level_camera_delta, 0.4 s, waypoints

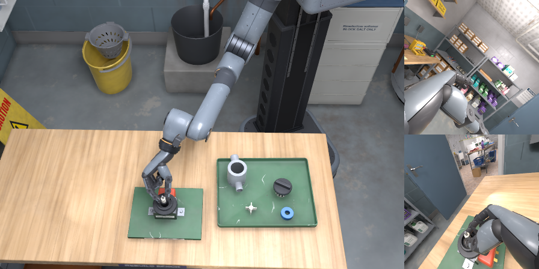R -144 1123 583, 26 66 -70, -96 21 -16, 0, tips 18 35 123, 24 57 124, 6 45 64, -14 43 56. L 601 726 692, -82 12 -56, -57 2 82, 96, tips 17 13 122, 29 -106 123, 6 -107 125, -18 -107 121. Base. Camera 1222, -2 81 58, 100 2 0

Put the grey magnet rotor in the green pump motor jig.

R500509500t504512496i499488495m500500500r500500500 L500500500500500500500m500500500 B500500500
